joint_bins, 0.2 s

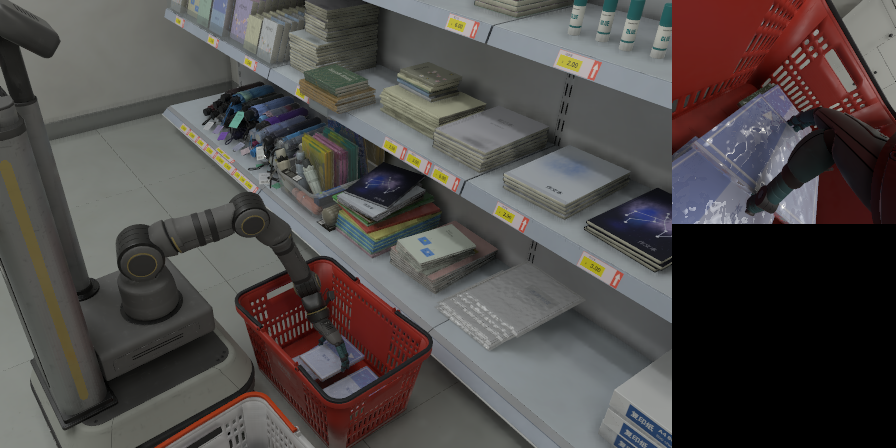R joints 18 73 5 86 -79 43 142, 454 -215 116, -6 -4 -100, 1 -100 4, 81, tips 13 -18 99, 18 95 101, 3 95 103. Torso joints 8. Base. Camera -277 -1179 1378, 51 66 -56, 79 -61 0

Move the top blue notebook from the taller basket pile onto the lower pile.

119 130 133 130 130 135 137 255 128 128 128 128 128 128 128 128 128 128 128 128 128
